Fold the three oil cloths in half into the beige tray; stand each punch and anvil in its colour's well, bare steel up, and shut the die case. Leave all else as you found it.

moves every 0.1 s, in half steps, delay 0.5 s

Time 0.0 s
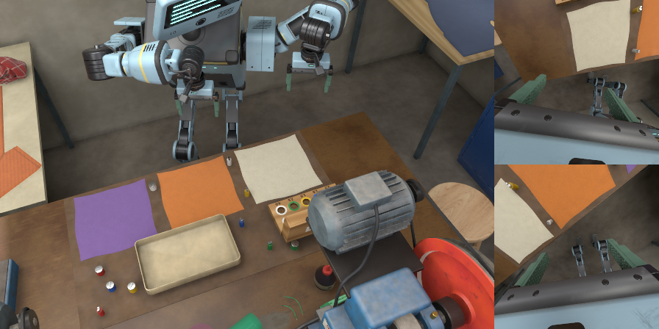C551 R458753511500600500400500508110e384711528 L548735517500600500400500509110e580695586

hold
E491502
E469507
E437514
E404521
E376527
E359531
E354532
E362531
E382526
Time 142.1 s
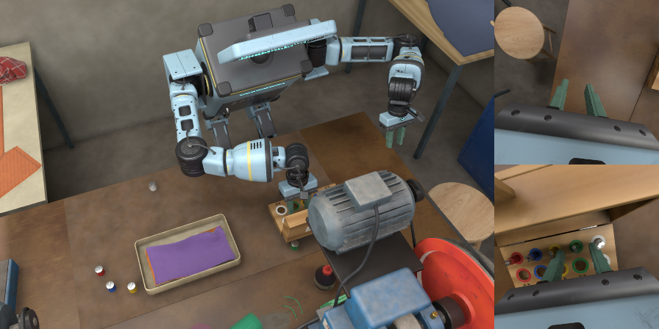C551 R538793439509597476406500465046e458747460 L626782497509596475406500465032e646744582

R400498477500506500500e411504513
R401500473500506500500e414504519
R402502471500506500500e419504523
R403502467499506502500
R403502467499508502500
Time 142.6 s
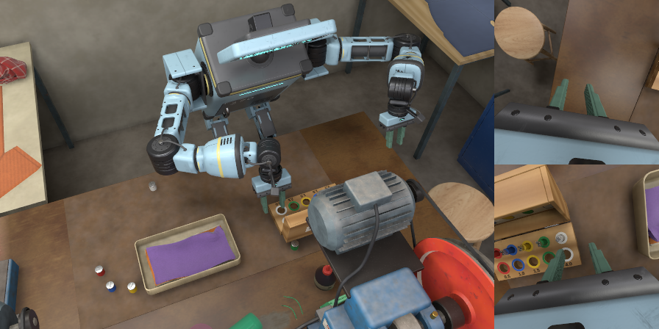C551 R513787436509597476405500469046e433743460 L626782497509597475406500465032e646744582

R405502468500508500500
R403502469502506501500
R403504467502506501500e440500535
R403502467500506500500e443500536
R403502467500508500500e447500538
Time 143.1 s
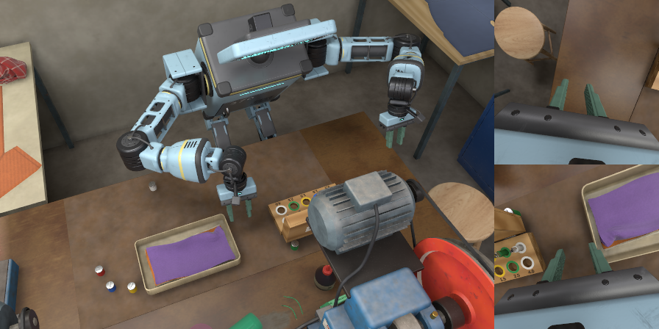C551 R486787429507596475403500474046e411745466 L626782497509596475406500465032e646744582

R403502467500508500500
R403502468500506500500
R403504469499506502500
R403502467499508502500
R403502468500508500500
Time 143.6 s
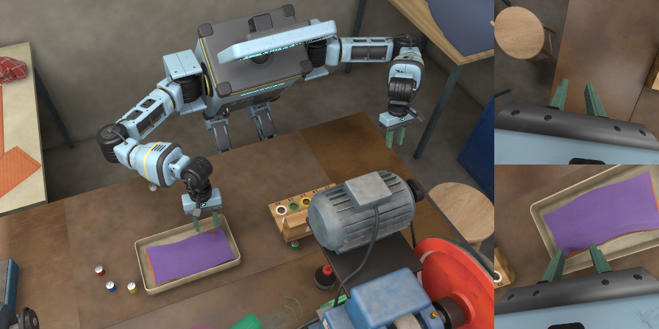C551 R460788420505597475402500480046e394746476 L626782497509596475406500465032e646744582

R403502467500506500500
R403502469498506499500
R403502469498508499500
R403502467499508502500e489494513
R405502468499506502500
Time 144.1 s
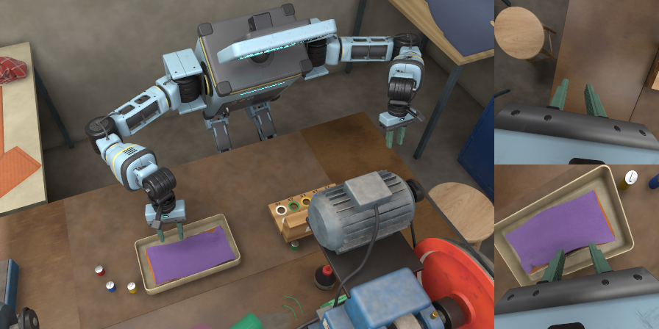C551 R434788412504597475401500487046e385747485 L626782497509596475406500465032e646744582

R405504468500506500500
R407510469500508500500
R418522469499506502500
R430530471499506502500
R446530478
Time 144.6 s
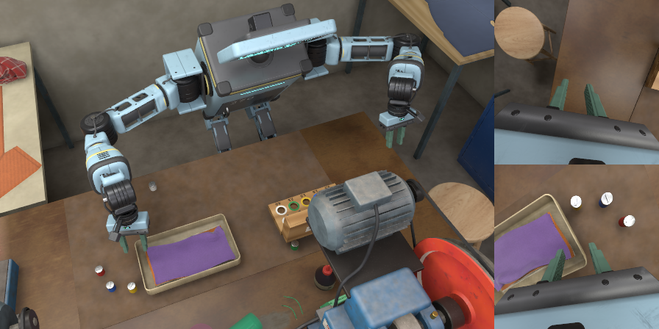C551 R408789403502597474400500493046e381747489 L626782497509596475406500465032e646744582

R463522484
R482510491500502500500
hold
hold
R500500500
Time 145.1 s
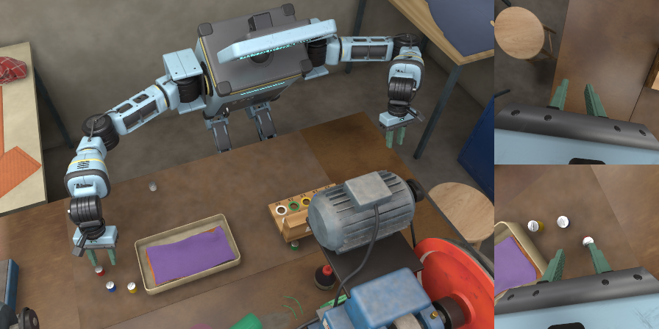C551 R387794396501597475400500498046e383748486 L626782497509596475406500465032e646744582

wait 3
R500506500500500500494
R497510501
R497516501
R496520500
R496522500
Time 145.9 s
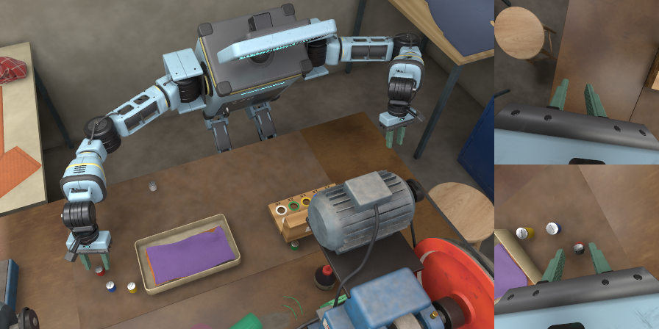C551 R385796395501597475400500499046e384749485 L626782497509596475406500465032e646744582

R497518501
R497514501
R498510499
hold
hold
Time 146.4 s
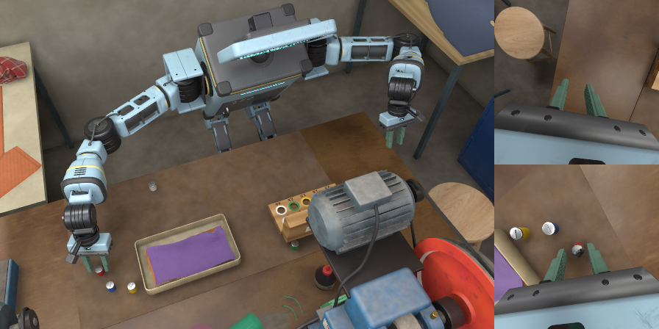C551 R384800395501597475400500499040e384750486 L626782497509596475406500465032e646744582

hold
R500500500500500500460
hold
hold
hold
hold
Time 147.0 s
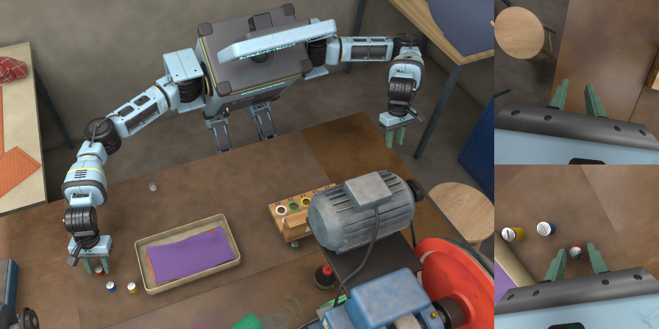C551 R383802395500597475400500499040e384751486 L626782497509596475406500465032e646744582

hold
R502478501
R503452503e497478503
R519430512498498499500
R538426523500496500500
R565450531500494500500
R583480536500494500500
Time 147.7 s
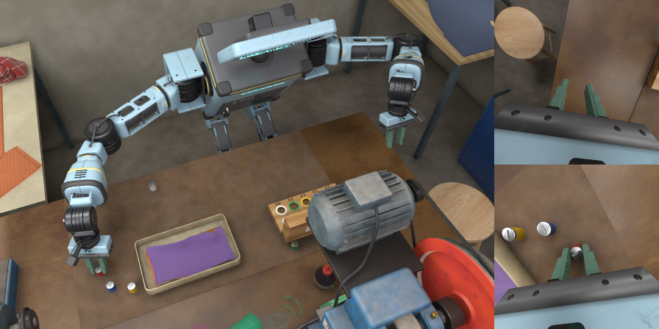C551 R383802395500597475400500499023e384750486 L626782497509596475406500465032e646744582

R593498537500494500500
R593500536500496500500
R595498536501494498500
R595498536503494499500
R595498536503494499500
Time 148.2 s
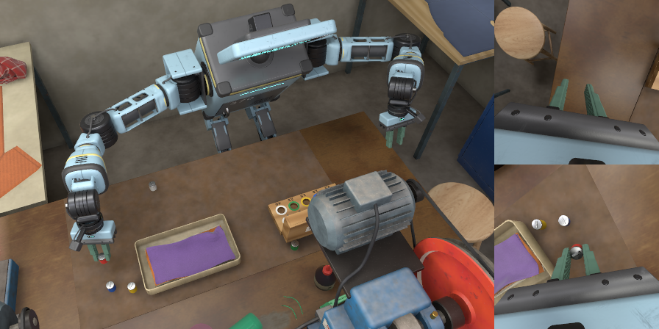C551 R394787400501597474400500496023e380746490 L626782497509596475406500465032e646744582

R595498536500494500500e512494485
R593498537500494500500e515492482
R593496537500494500500e519496479
R593498536501494498500e525498473
R593496536501494498500e531496469
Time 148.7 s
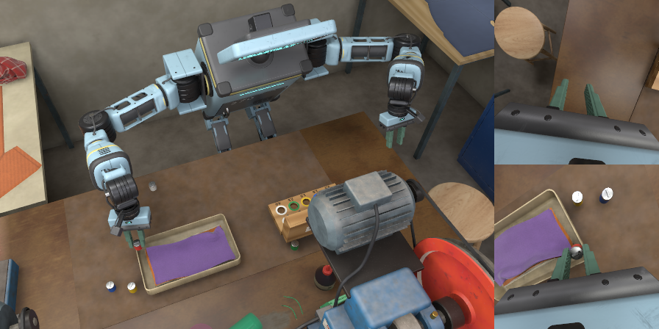C551 R419787410502597474400500491023e381747489 L626782497509596475406500465032e646744582

R593496536e537496465
R593498536500496500500e539498464
R593498537500494500500e544498463
R593496537500494500500e548492463
R593496536500494500500
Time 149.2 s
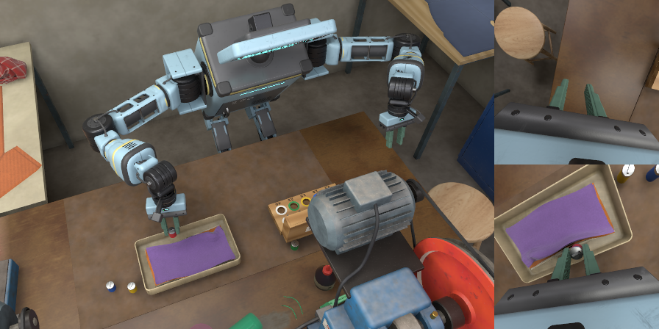C551 R442786419503597474401500486023e385746485 L626782497509596475406500465032e646744582

R593498536500494500500
R592498535500494500500
R593498536500494500500
R594500534501494498500e572492468
R594502534501494498500
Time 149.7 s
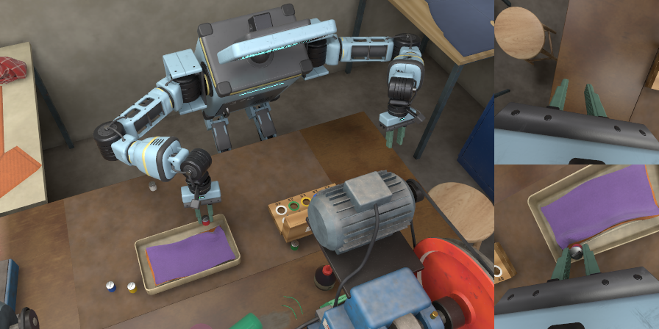C551 R469786429505597474402500481023e399744473 L625782497509596475406500465032e646744582

R594502534500494500500
R594500534500494500500
R595502532500494500500
R595502532e588490488
R594502534500496500500
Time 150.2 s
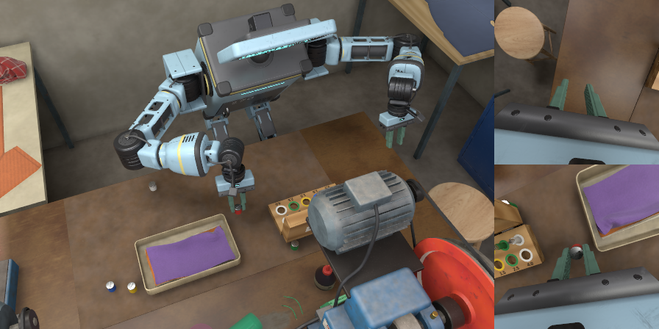C551 R495786438506597475403500476023e418743463 L626782497509596475406500465032e646744582

R594500534500494500500
R594502534501494498500
R595500532499494497500
R595500532498494499500e592492516
R594502534500494500500e590490521
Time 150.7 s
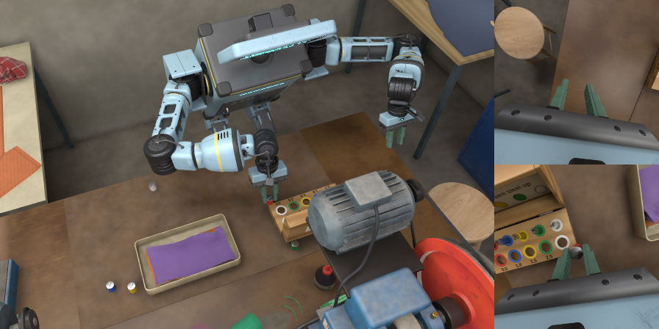C551 R520786447507597475404500472023e443742459 L626782497509596475406500465032e646744582

R594506529
R592510522
R582518516498498499500
R567526508
R542532501
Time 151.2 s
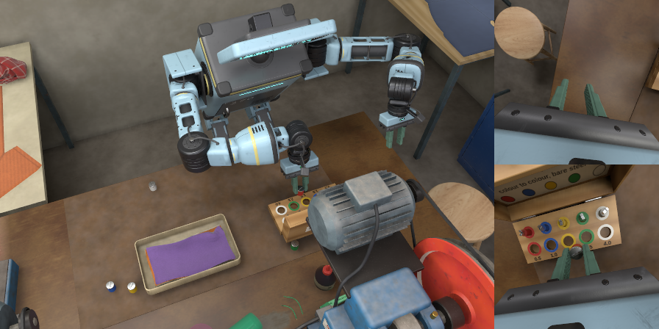C551 R546786456508597476406500466023e468741462 L626782497509596475406500465032e646744582

R520532497
R508522497
hold
hold
hold
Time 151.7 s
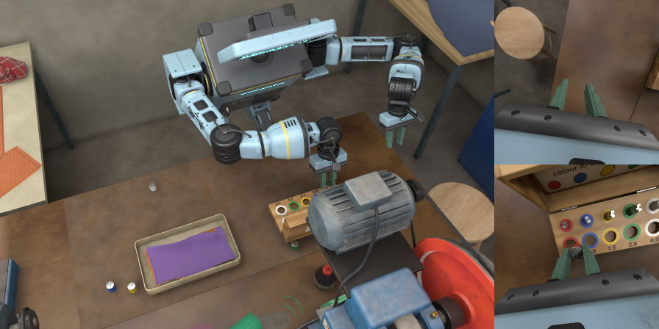C551 R567791460509597476406500465023e487744470 L626782497509596475406500465032e646744582

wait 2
R498500499
R496502499
R496504499
R498506499
R500506500
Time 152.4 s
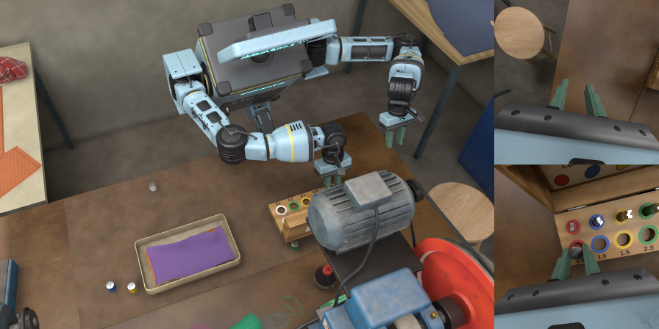C551 R569795460509597475406500465023e487746471 L626782497509596475406500465032e646744582

R500504500
R500504500
R500504500
hold
R500502500
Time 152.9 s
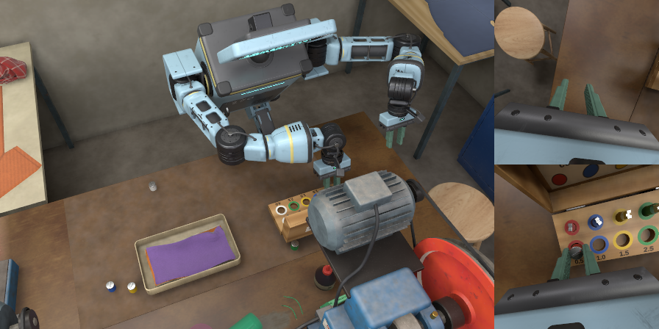C551 R568796459509597475406500465023e487746470 L626782497509596475406500465032e646744582

hold
hold
R500500500
R500504500
R500506500
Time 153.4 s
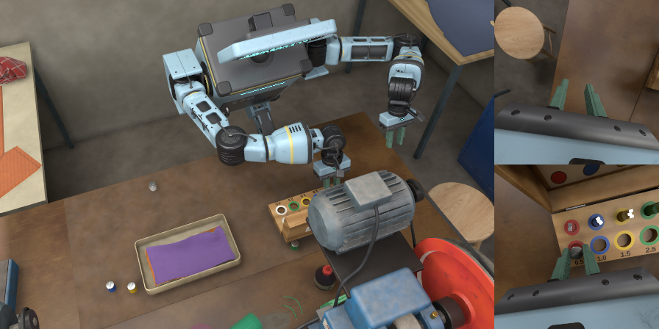C551 R568797459509597476406500465023e487747470 L626782497509596475406500465032e646744582

R500506500
R500504500
R500504500
hold
hold
hold
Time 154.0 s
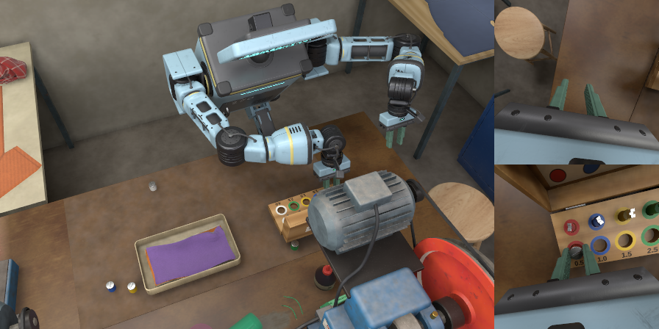C551 R568798459509597476406500465023e487748470 L626782497509596475406500465032e646744582

R500500500500500500513
hold
hold
hold
hold
hold
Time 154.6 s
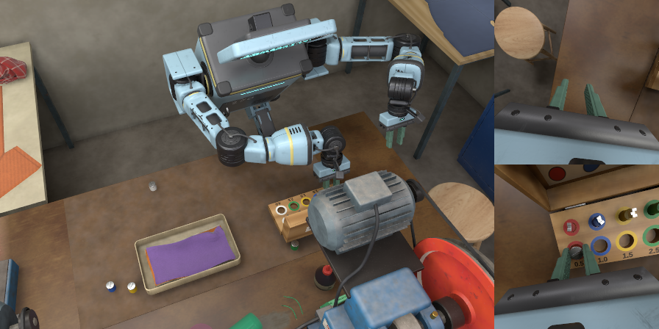C551 R568799459509597475406500465023e487748470 L626782497509596475406500465032e646744582

R496478505500500500506e493482497
R488458508e491470495
R467448502500502500500e472472485
R445456494e445476475
R422472479502504501500
R411488470502506501500
R406500466500508500500
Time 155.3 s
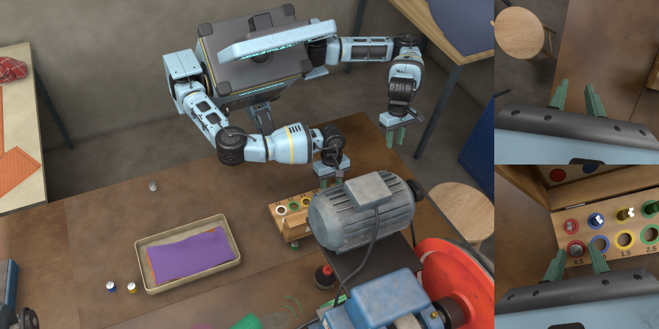C551 R567795460509596475406500465042e486745470 L626782497509596475406500465032e646744582

R406500466500506500500
R406498466500506500500e408498482
R407498464502506501500e413496488
R405498464501506503500e410500494
R406498466499506502500e413502499
